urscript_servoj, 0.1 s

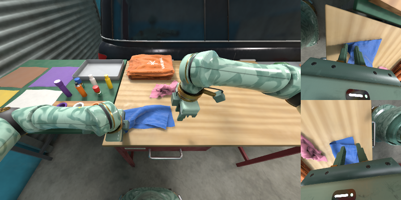R joints 99 36 -81 125 128 -121 40, 421 -116 911, 6 0 -100, -100 0 -6, 32. L joints 77 38 -82 138 97 -126 48, 398 125 822, 30 0 -96, 96 0 30, 20. Torso joints 220. Base. Head 0 49. Camera 197 0 1251, 66 0 -75, 0 -100 0
servoj([1.7310, 0.6226, -1.4142, 2.1800, 2.2387, -2.1031, 0.6963]) # right
rq_move(181) # right
servoj([1.3415, 0.6632, -1.4255, 2.4029, 1.6893, -2.2037, 0.8383]) # left
rq_move(209) # left
set_torso([0.220])
set_base([0.000, 0.000, 0.0000])
set_head([0.0000, 0.8501])

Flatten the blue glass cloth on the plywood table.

servoj([1.3724, 0.6626, -1.4235, 2.4072, 1.7502, -2.2040, 0.8529]) # left
rq_move(198) # left
set_base([0.000, 0.000, -0.0001])
set_head([0.0000, 0.8478])
